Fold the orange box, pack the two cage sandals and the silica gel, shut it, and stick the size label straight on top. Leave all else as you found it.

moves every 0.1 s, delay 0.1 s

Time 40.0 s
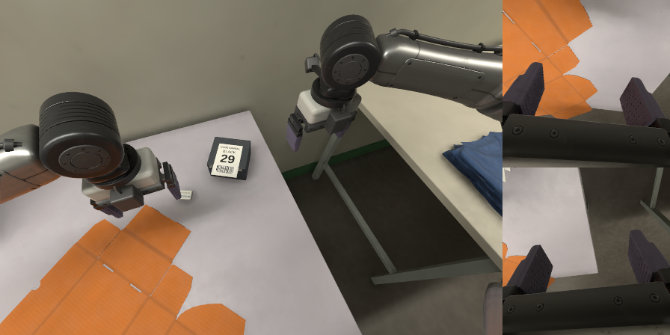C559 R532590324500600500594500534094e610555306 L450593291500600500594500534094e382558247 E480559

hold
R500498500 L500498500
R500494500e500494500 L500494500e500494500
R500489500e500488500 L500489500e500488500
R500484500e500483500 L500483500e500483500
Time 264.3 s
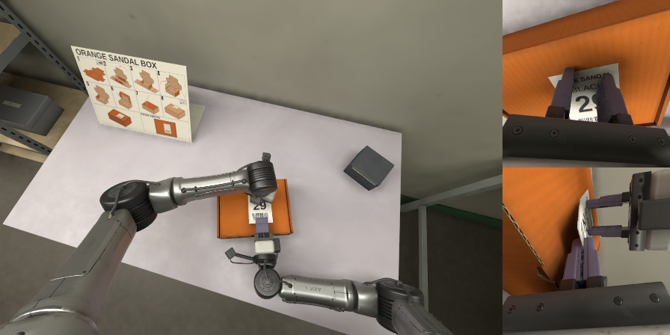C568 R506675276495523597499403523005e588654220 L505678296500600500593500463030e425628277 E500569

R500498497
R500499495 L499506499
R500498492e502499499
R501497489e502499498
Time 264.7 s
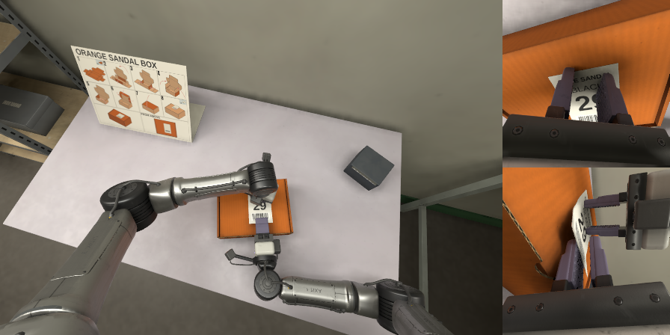C568 R506674274494523597499403523012e589654219 L505678296500600501593501463030e425628277 E500569

R502497486
R501497484
R500498489
hold
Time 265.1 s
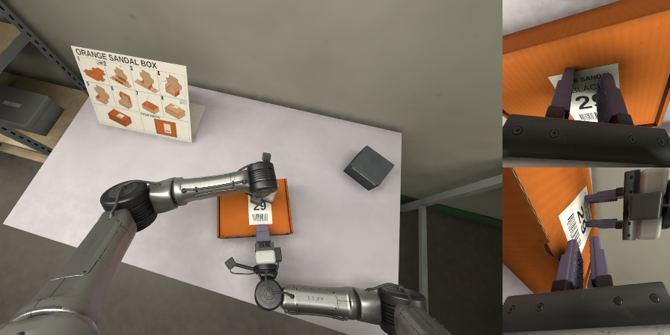C568 R506673269494523597499403523012e590654216 L505678296500600501593501463030e425628277 E500569

hold
R501498493499500500528 L499501498
R503496486498500500540 L499497495
R513494482498500500540 L500495487
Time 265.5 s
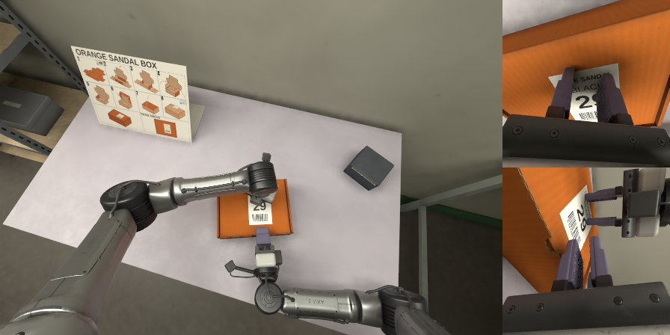C568 R506673267495524597499403524012e590654215 L505678295499600500593501463030e425628277 E500569

R527492484498500500540 L501495481
R545490491499500499540e543479496 L502500480
R557490499500500500540e554469501 L502504482
R562490503500500500540e557462500 L502507490
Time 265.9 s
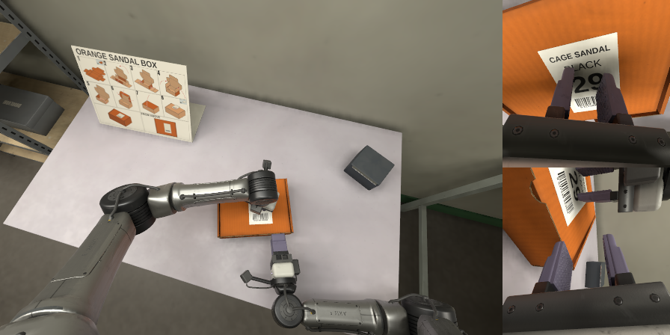C568 R524668261494526596499403526049e607645212 L505678287500600500593500463030e424631275 E500569

R560490503500500500540e553458498 L501509496
R549492502500500500536e542463499 L500507499
R536494502
R519497501 L499502498
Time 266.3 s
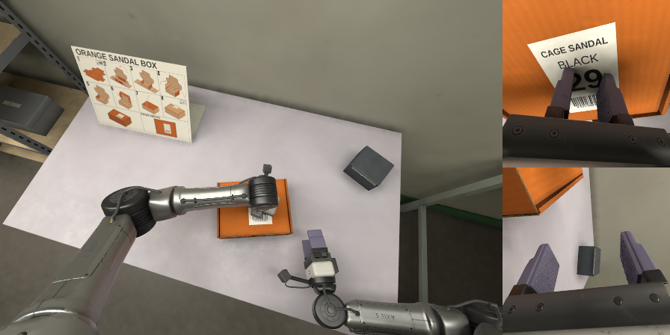C568 R545665262494526596499404526085e626629211 L505679286499600501593501463030e424631274 E500569

L500498496
L500495488
L501495481e498501498
L501500479
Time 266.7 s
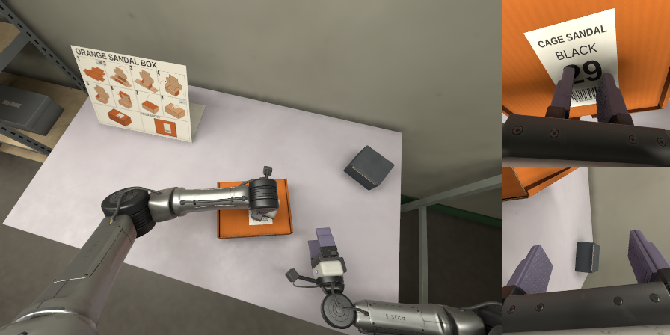C568 R547664263494526596499404526094e627628211 L505677281500600500593500463030e424632273 E500569

L501504482
L501508489
L500509496
L500507500
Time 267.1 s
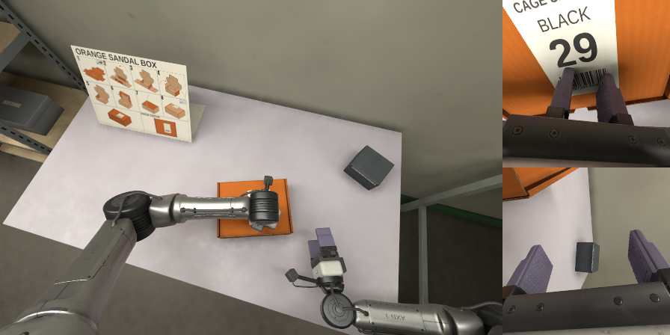C568 R546665263494526596499403526094e627628211 L506679276500600500593500463030e424634272 E500569

hold
hold
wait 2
R501499499
hold
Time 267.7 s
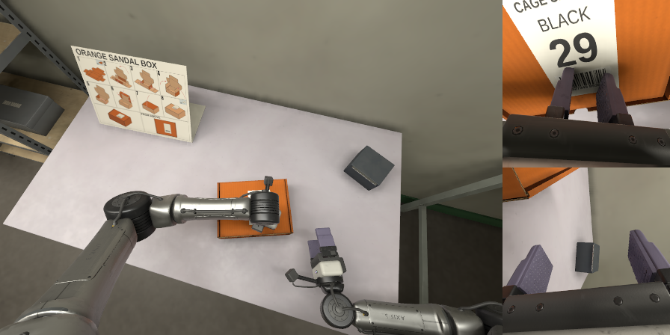C568 R546665263494526596499403526094e627628211 L506679277499600501593501463030e424634271 E500569

R501500499
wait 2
L500498500
L498488500499500499540
L487477502499500499540
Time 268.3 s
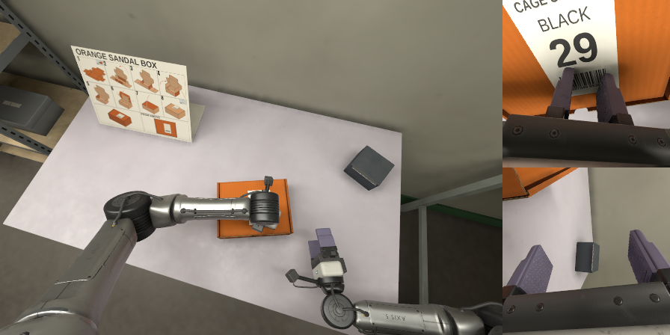C568 R547664262494526596499404526094e627628211 L506678276499600501593501463030e424633272 E500569

L473471504499500500540
L456474506500500500540
L444480507500500500540
L438483507500500500540e440476491
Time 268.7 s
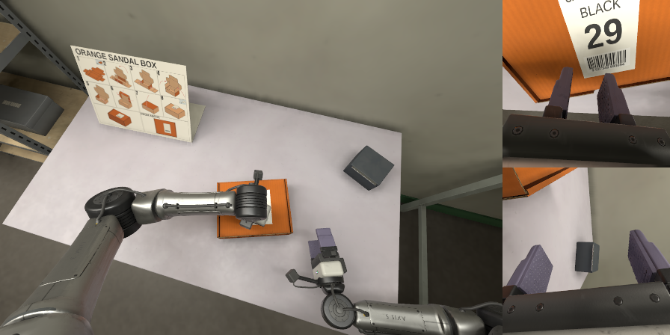C568 R547664262494526596499403526094e627628211 L492667278500600501593500463042e407627272 E500569

L438483507499500500540
L438482508500500500538
L440483507
L451487505
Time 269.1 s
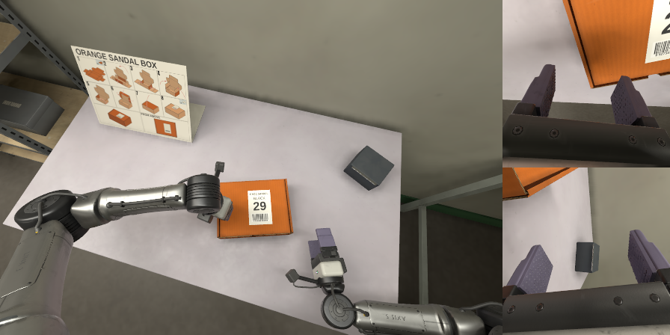C568 R547664262494526596499403526094e627628211 L465660282501600501593500463075e382615264 E500569

L466491504
L483495503
hold
L500500500
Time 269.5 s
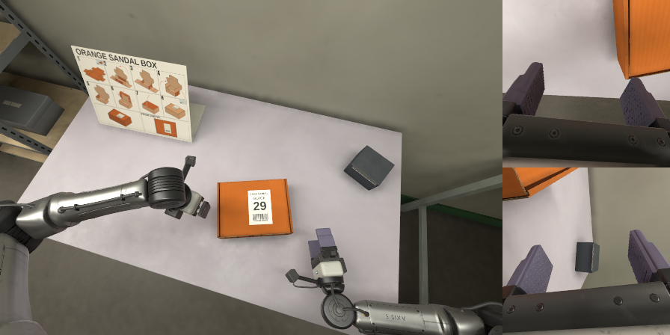C568 R547665262494526596499404526094e627628211 L453656283501600500593500463094e374610260 E500569

hold
hold
hold
hold
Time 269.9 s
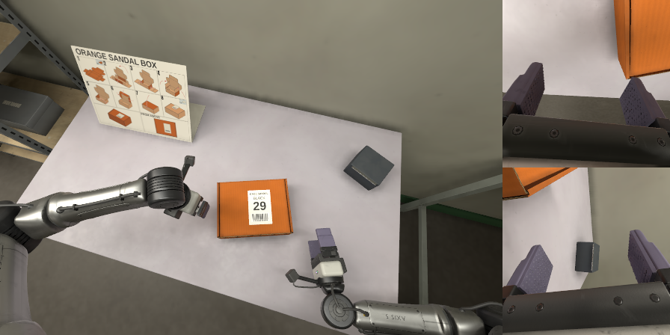C568 R547665262494526596499404526094e627628211 L453656283500600500593500463094e374610260 E500569

hold
hold
hold
hold
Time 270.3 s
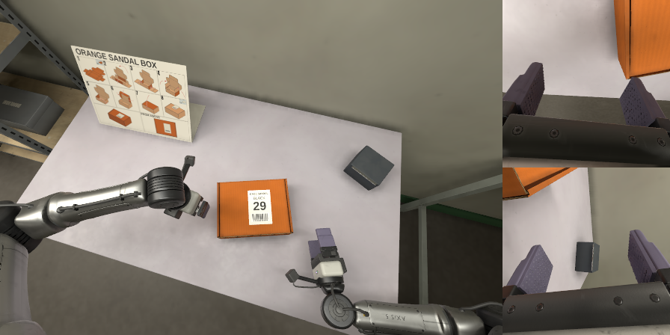C568 R547665262494526596499404526094e627628211 L453656283500600500593500463094e374610260 E500569

hold
hold
hold
hold
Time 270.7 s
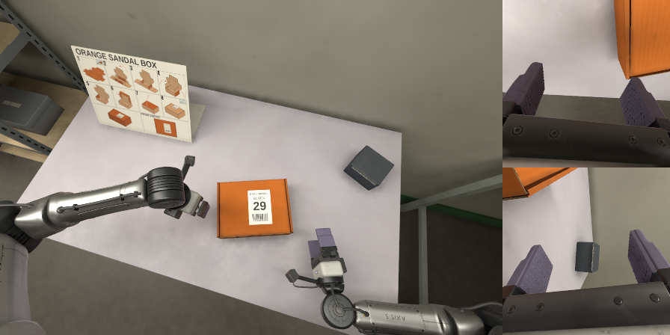C568 R547665262494526596499404526094e627628211 L453656283500600500593500463094e374610260 E500569

done
